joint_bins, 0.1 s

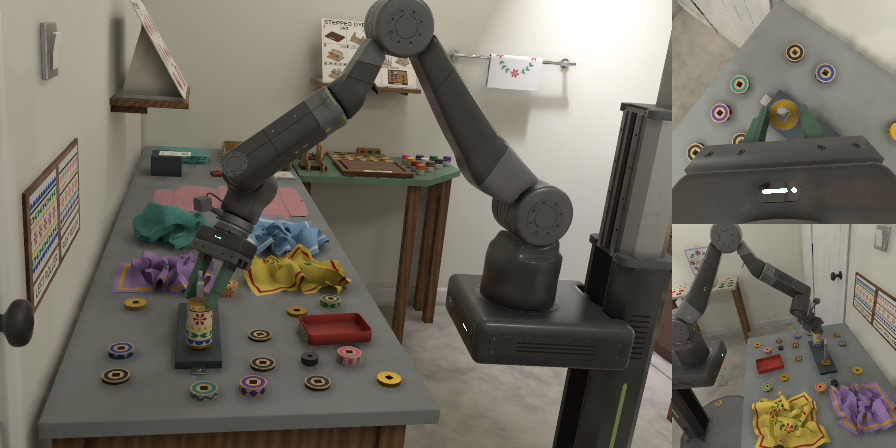R joints -8 50 78 41 34 107, 666 113 113, 34 41 -84, 77 -64 0, 43. Torso joints 482. Base. Camera 530 1231 592, -8 -96 -28, -100 6 8

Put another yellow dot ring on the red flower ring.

128 128 128 128 128 128 144 128 128 128 128
